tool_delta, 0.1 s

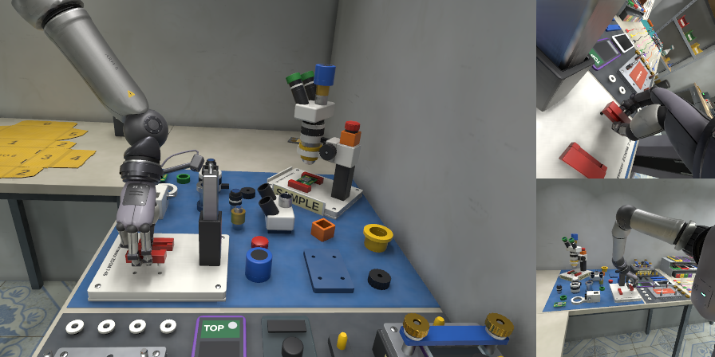R -172 357 461, -1 100 0, 5 0 -100, 14, tips 12 26 104, 20 53 105, 5 53 105, -9 36 47. Base. Camera 413, 3 42 91, 100 -7 0

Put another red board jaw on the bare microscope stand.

R500500502500500501486t502512496i499494498m500494498r500500500 B500500500
